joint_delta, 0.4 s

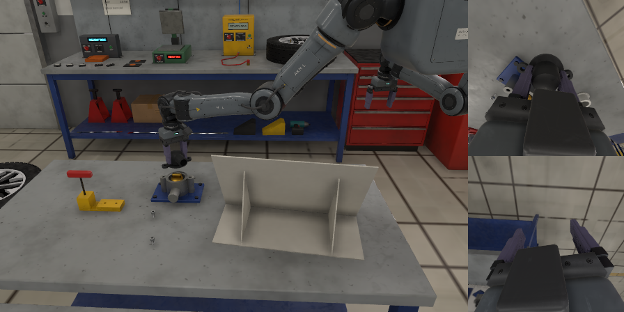R joints 15 -3 -8 91 -3 -100 11, 526 -170 1021, 9 1 -100, 0 -100 -1, 94. L joints 17 29 55 53 -19 -86 -17, 344 722 948, 0 0 -100, 39 -92 0, 53. Torso joints 638. Base. Camera -823 692 1554, 87 -14 -47, -17 -99 -2

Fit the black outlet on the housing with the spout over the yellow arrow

L491467511590663437698490 B500500500
